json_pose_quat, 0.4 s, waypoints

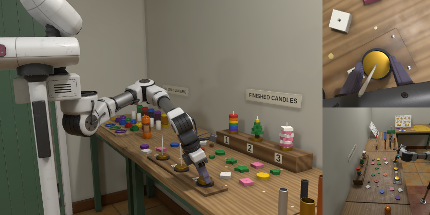R 653 -177 39, 37 -4 -93, -12 -99 0, 50. Base. Camera 161 -1128 483, 32 93 -17, 94 -33 -3
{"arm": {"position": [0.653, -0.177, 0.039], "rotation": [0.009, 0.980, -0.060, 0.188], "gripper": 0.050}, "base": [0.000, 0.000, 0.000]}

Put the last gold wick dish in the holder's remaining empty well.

{"arm": {"position": [0.653, -0.177, 0.035], "gripper": 0.064}}
